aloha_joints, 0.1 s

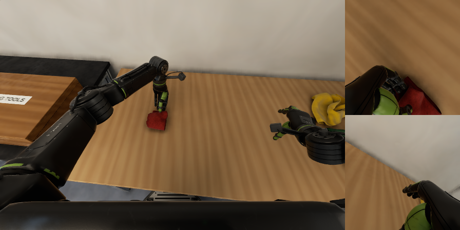R joints -6 112 -37 138 -3 -57 125, 374 -438 935, 31 -15 -94, 85 -40 35, 96, tips 15 -12 123, 21 105 124, 4 106 125, -12 107 122, -28 105 102. L joints 70 7 -72 51 67 -94 29, 515 53 855, -66 16 -73, -71 16 68, 33, tips 15 -23 124, 21 -70 125, 4 -71 125, -12 -71 122, -27 -73 109. Torso joints 431. Base. Head 0 54. Camera 96 -4 1390, 58 0 -81, 0 -100 0
[1.217, 0.119, -1.260, 0.898, 1.178, -1.641, 0.502, 0.34, 0.015, -0.023, 0.124, 0.021, -0.070, 0.125, 0.004, -0.071, 0.125, -0.012, -0.071, 0.122, -0.027, -0.073, 0.109, -0.099, 1.947, -0.649, 2.403, -0.053, -1.003, 2.178, 1.00, 0.015, -0.012, 0.123, 0.021, 0.105, 0.124, 0.004, 0.106, 0.125, -0.012, 0.107, 0.122, -0.028, 0.105, 0.102, 0.431, 0.000, 0.000, 0.000, -0.001, 0.948]

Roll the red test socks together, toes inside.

[1.221, 0.227, -1.290, 1.130, 1.162, -1.577, 0.613, 0.37, 0.015, -0.021, 0.124, 0.021, -0.072, 0.125, 0.004, -0.072, 0.125, -0.012, -0.072, 0.122, -0.028, -0.074, 0.109, -0.096, 1.954, -0.649, 2.407, -0.049, -1.002, 2.180, 1.00, 0.015, -0.012, 0.123, 0.021, 0.105, 0.124, 0.004, 0.106, 0.125, -0.012, 0.107, 0.122, -0.028, 0.104, 0.102, 0.430, 0.000, 0.000, 0.000, -0.001, 0.948]
